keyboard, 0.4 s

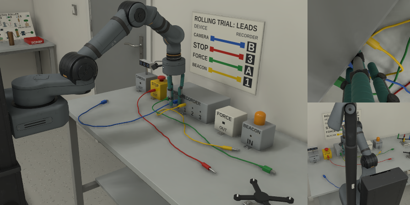R 94 551 1397, 3 100 3, 40 1 -92, 32. Base. Camera 604, 0 37 93, 100 0 0

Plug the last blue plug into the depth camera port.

> a15 r23 s6 i1 q1 l1
